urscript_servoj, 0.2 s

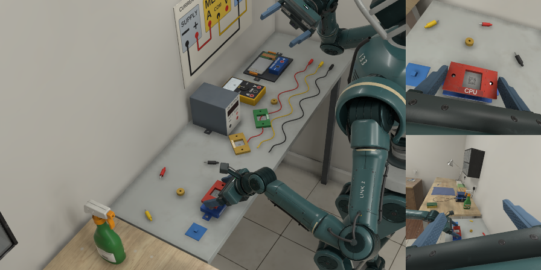R joints 55 18 -29 133 -118 65 -7, 372 44 457, 35 94 -7, 87 -29 40, 110. L joints -24 49 8 122 -147 47 21, 434 370 57, 76 -6 -65, -7 -100 1, 95. Torso joints 443. Base. Camera -97 1224 1214, 40 -62 -67, -87 -48 -9
servoj([0.9556, 0.3136, -0.5000, 2.3280, -2.0608, 1.1346, -0.1235]) # right
rq_move(0) # right
servoj([-0.4130, 0.8571, 0.1448, 2.1345, -2.5687, 0.8143, 0.3645]) # left
rq_move(34) # left
set_torso([0.443])
set_base([0.000, 0.000, 0.0000])

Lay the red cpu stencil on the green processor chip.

servoj([-0.4125, 0.8372, 0.1255, 2.1113, -2.5869, 0.7898, 0.3526]) # left
rq_move(56) # left
